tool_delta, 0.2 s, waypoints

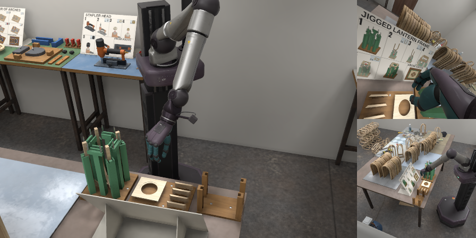R -87 850 1032, -1 100 1, -70 0 -71, 18, tips 15 30 125, 23 63 125, 6 63 126, -10 40 66, -21 39 60. Base. Camera 1086, -1 55 83, 100 2 0

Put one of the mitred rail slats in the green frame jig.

R540496550500501459501t500500500i500500500m500500500r500500499l501500500 B500500500
